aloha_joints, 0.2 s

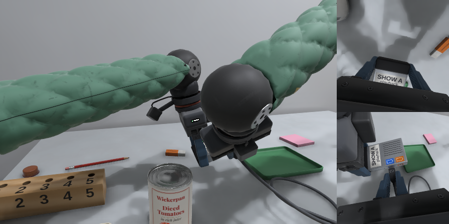R joints 104 25 -117 125 -119 104 -71, 662 -94 903, 52 -51 -69, -29 -86 42, 15. L joints 74 26 -78 99 84 -86 143, 747 -60 867, -7 -22 -97, 95 -32 1, 74. Torso joints 603. Camera 346 196 1101, 89 -38 -26, -40 -92 -1
[1.291, 0.448, -1.353, 1.735, 1.462, -1.509, 2.493, 0.67, 1.819, 0.441, -2.044, 2.184, -2.083, 1.810, -1.237, 0.13, 0.603]

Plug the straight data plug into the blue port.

[1.291, 0.452, -1.354, 1.745, 1.473, -1.516, 2.447, 0.58, 1.824, 0.445, -2.054, 2.177, -2.106, 1.803, -1.248, 0.00, 0.603]
